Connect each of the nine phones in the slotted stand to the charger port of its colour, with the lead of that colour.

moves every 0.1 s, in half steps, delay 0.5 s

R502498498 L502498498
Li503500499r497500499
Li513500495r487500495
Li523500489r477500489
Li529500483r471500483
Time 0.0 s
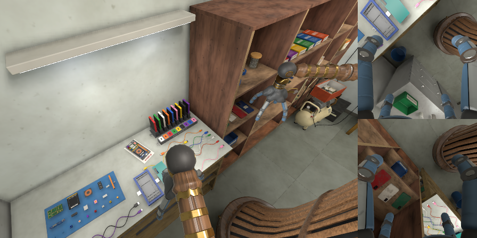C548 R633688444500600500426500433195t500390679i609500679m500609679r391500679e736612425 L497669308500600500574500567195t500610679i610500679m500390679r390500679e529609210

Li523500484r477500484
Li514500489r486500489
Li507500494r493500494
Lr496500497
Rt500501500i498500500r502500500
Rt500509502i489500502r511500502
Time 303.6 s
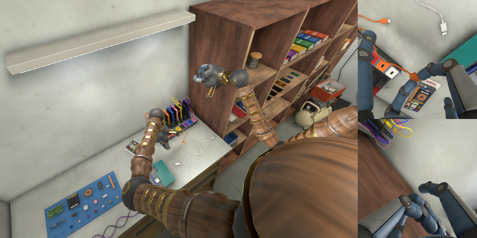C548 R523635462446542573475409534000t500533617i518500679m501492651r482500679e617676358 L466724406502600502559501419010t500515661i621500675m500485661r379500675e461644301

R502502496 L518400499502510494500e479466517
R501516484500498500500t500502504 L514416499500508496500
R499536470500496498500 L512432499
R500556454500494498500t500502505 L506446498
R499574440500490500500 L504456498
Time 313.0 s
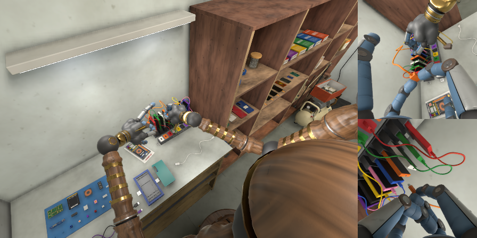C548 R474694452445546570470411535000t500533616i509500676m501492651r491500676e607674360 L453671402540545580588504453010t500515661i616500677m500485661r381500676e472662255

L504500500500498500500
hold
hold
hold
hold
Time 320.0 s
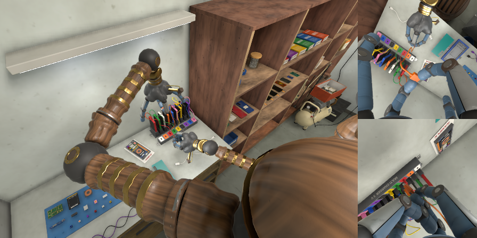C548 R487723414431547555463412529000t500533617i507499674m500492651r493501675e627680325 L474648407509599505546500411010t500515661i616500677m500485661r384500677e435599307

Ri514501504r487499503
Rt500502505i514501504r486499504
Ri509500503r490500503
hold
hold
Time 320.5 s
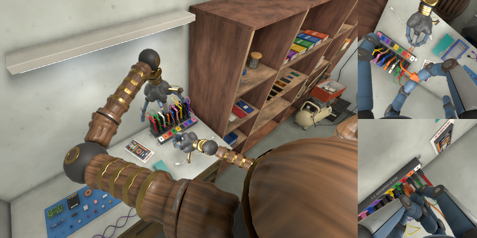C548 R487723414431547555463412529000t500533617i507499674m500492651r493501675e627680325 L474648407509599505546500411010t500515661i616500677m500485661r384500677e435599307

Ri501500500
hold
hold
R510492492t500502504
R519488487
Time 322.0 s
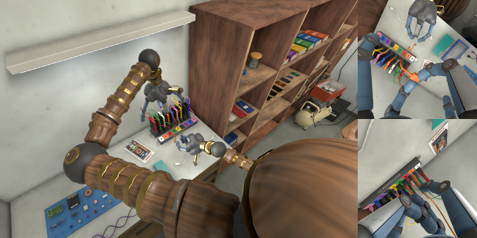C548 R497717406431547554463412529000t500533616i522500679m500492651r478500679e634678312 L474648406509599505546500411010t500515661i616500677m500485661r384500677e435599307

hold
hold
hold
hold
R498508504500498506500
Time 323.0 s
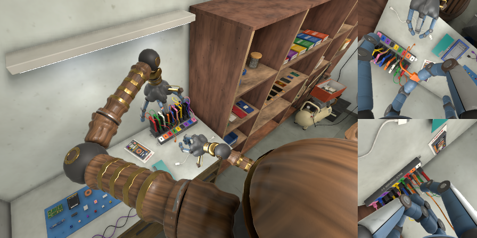C548 R500716404431547555463412529000t500533617i522500679m500492651r478500679e636677308 L474648407509599505546500411010t500515661i616500677m500485661r384500677e435599307

R475514519
R475512517
R481508513
R488506507
R494502504
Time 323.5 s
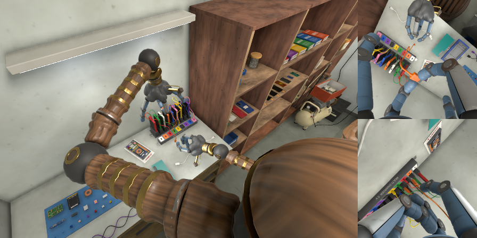C548 R494722409423538551474408529000t500533617i522500679m500492651r478500679e635679315 L474648407509599505546500411010t500515661i616500677m500485661r384500677e435599307

Rt500502504
hold
Rt500502505
hold
hold
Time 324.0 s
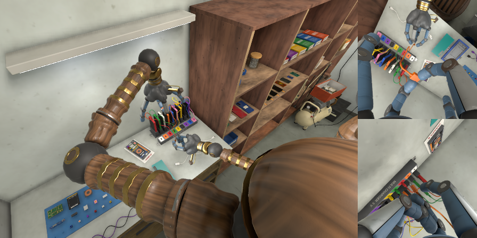C548 R488725413422537551475408529000t500533617i522500679m500492651r478500679e630680322 L474648407509599505546500411010t500515661i616500677m500485661r384500677e435599307

Ri484500494r516500494
hold
Ri484500494r516500494
Ri484500493r516500493
Rt500502504i484500492r517500491
Ri483500491
Rt500502505
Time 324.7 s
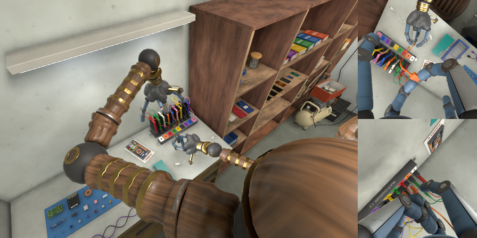C548 R488725413422537551475408529000t500533616i520500678m500492651r480500678e630680322 L474648407509599505546500411010t500515661i616500677m500485661r384500677e435599307

Ri484500490r517500489
hold
hold
R502494502500502500500 L498498496502498498500
R500488506498504498500 L492498494506496494500
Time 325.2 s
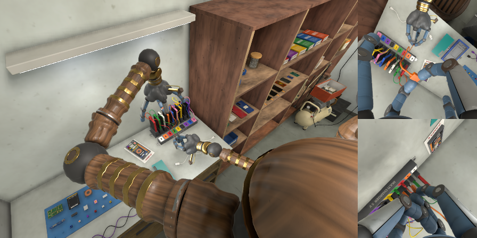C548 R488725413422537551475408529000t500533617i509500676m500492651r490500676e630680322 L474648407509599505546500411010t500515661i616500677m500485661r384500677e435599307

R498480510498506494500 L486496491513492489500
R495474514496508492500 L480496489515490485500
R493470518496512492500 L471496485519486483500
R493466524496514490500 L467496482523484479500
R493462524495514488500 L467496482525484477500e500554422
R493462526495514488500 L469494485525484477500
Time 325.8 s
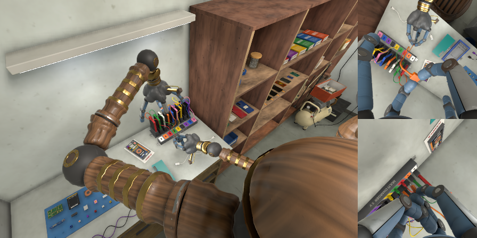C548 R488724414423538552475408530000t500533617i509500676m500492651r490500677e629680323 L473647406511599507547501412010t500515661i616500677m500485661r384500677e435600304

R493462526495514488500 L469496485523484479500
R491462528494514490500 L469502485523484479500
R491458532496512490500 L473512487523482477500
R488456536496510492500 L478524489523482477500
R488454542496508494500 L484538491525484479500
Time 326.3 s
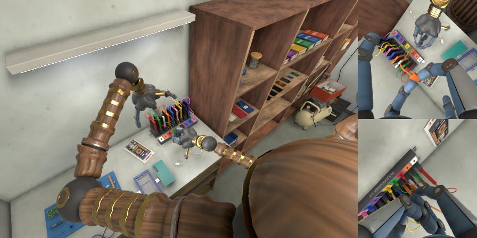C548 R486716420433547558470412536000t500533617i509500676m500492651r490500677e625680328 L466646403526592528559508420010t500515661i616500677m500485661r384500677e433613285

R486454547496508494500 L488552493525484479500e566586449
R484452551496506494500 L492562496523482477500e576584455
R484452553498504496500 L492566498523482477500e584584466
R483464559498504496500 L494568502523484479500e587578476
R481478563498504496500 L496564506521484481500e585566488
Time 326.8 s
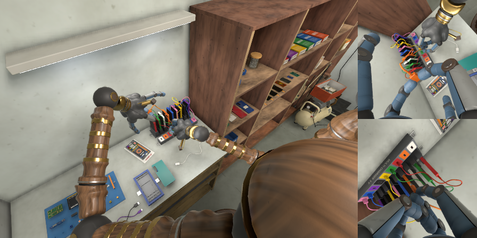C548 R483706428445555563466417544000t500533617i509500676m500492651r490500677e617679343 L457648400538576552573510433010t500515661i616500677m500485661r384500677e441632267

R477494569 L496560510519484483500e576554497
R475510571 L495556514519486483500e566544505
R477522569500500500500 L495546516517488485500
R479526559e474470551 L495536514513490489500
R486522541 L498524510506494492500
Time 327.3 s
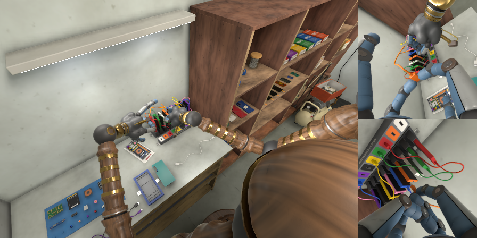C548 R477695443452559565465419548000t500533616i509500676m500492651r490500677e607674360 L454665400542553574585507447010t500515661i616500677m500485661r384500677e463656255

R493514528 L500514506504496496500
R497508512 L504506502
L504500500
L502498498500498500500
L502498498
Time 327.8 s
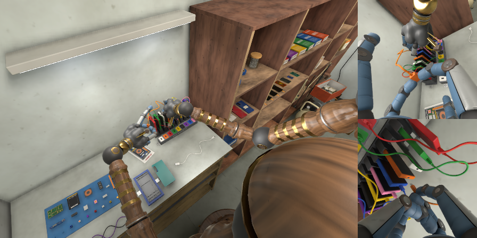C548 R470698461454560565464420548000t500533617i509500676m500492651r490500677e599667375 L451678405539533586591501459010t500515661i616500677m500485661r384500677e480667256

L504498500
hold
hold
R504508498500504500500
R504516496498506500500
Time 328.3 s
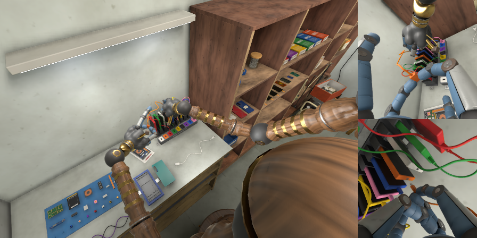C548 R468700465453560565464420548000t500533616i509500676m500492651r490500677e597665378 L451681406537531588592500461010t500515661i616500677m500485661r384500677e483668257

R502516496
R502512500
R504512500
R506510500
R506512498
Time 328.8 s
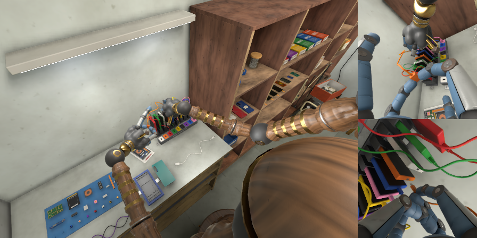C548 R469701465454560566465420549000t500533617i509500676m500492651r490500677e597665377 L451681406537531588592500461010t500515661i616500677m500485661r384500677e483668257

R504514498
R504512498
hold
hold
R506516498
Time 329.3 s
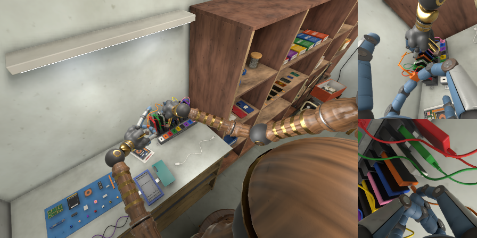C548 R468705465455560566465420550000t500533617i509501676m500492651r490502677e596665377 L451681406537531588592500461010t500515661i616500677m500485661r384500677e483668257

R508524498
R508528496
R508530496
R506530496i485493490r517493489
R506532496i485493491
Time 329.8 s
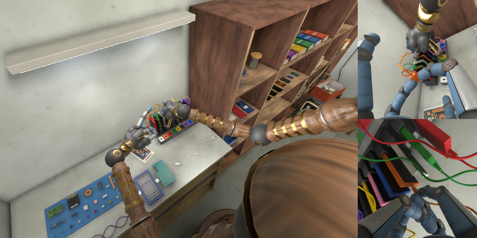C548 R469706465455560566466420549000t500533617i509504676m500492651r490504676e596665377 L451681406537531588592500461010t500515661i616500677m500485661r384500677e482668257

R506532498t500502504
R506528500r517490490
R504518500t500502505
R502506502
R502496504
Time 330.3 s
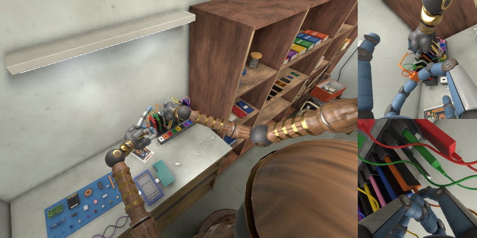C548 R469708464454559566466419549000t500533617i509508676m500492651r491509676e597666376 L451680406537531588592500461010t500515661i616500677m500485661r384500677e482668258

R502492502
R502494500
hold
Ri485499491r517498489
Rt500502504
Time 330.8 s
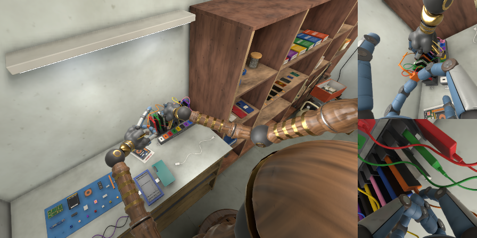C548 R469708464455559566466420549000t500533617i509508676m500492651r491509676e597666376 L451681406537531588592500461010t500515661i616500677m500485661r384500677e482668258

hold
Rt500502505i510500501r492500500
Ri511500501r489500501
Ri511499501r489499501
Ri511499502r490499501
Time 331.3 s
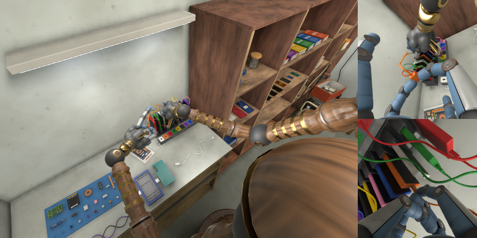C548 R469707465455560566466420550000t500533617i509502676m500492651r491502676e596665376 L451681406537531588592500461010t500515661i616500677m500485661r384500677e483668257

R504498498i503499502r499499501
Ri499499502r502499502
Ri496499501r504499501
Rt500502504
hold
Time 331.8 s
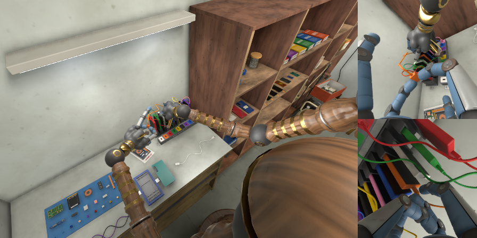C548 R469707465455561566465420550000t500533616i518501677m500492651r481502677e596665376 L451681406537531588592500461010t500515661i616500677m500485661r384500677e483668257

Rt500502505r501499501
Ri499500500
hold
hold
R511488488
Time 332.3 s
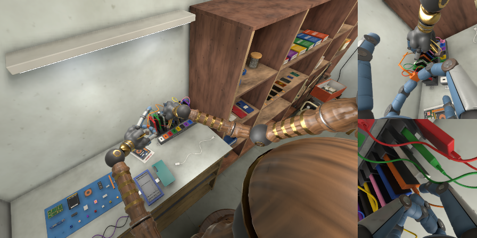C548 R469707465455561566465421550000t500533617i518500679m500492651r482501678e597665376 L451681406537531588592500461010t500515661i616500677m500485661r384500677e483668257

R519478477
R526466463500498502500
R532456451498496504500t500502504 L506498498
R537454440496490510500 L514500505498502502500
R537454434493482514500t500502505 L523506515494502504500
R537454428493476518500 L535512526490504506500
R537452426491474522500 L547516534486504507500
